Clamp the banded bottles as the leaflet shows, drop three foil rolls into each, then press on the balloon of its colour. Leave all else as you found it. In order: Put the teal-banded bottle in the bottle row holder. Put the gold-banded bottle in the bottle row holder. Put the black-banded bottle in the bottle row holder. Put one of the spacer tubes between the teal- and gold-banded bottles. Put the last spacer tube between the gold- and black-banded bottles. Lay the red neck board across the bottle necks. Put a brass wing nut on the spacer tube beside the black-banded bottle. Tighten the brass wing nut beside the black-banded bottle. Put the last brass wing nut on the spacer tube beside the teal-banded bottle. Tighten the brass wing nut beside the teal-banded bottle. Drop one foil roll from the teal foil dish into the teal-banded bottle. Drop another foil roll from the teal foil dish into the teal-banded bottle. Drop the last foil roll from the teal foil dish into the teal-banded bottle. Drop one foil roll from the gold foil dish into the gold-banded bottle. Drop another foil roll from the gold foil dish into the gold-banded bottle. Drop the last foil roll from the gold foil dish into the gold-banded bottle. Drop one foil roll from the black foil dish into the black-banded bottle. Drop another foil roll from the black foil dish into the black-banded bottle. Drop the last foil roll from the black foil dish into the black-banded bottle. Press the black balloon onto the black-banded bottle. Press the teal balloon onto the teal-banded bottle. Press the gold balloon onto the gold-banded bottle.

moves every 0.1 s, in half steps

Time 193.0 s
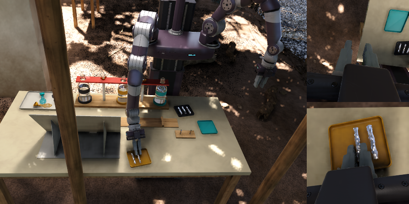C538 R511764464523570433405501468011e499656518 L669684534499600500400499493024e640568560

R499468503504500502500
R499438510508502507500
R496422530517504518500
R490422554529504527500
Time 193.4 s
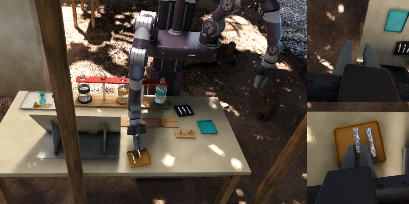C538 R511754467518575437405497469011e501642515 L668684534499600500400499493024e640568560

R484420573537502529500
R479422584540502526500
R474426588542504517500
R471430590543506510500
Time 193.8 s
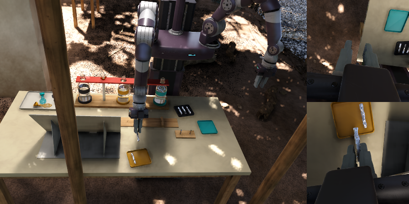C538 R507737483502591460406488469011e506616516 L669684534499600500400499493024e640568560

R467432592543510503500
R466434593543512499500
R465436596542516497500
R464438599542520497500e466430505 Le498500501
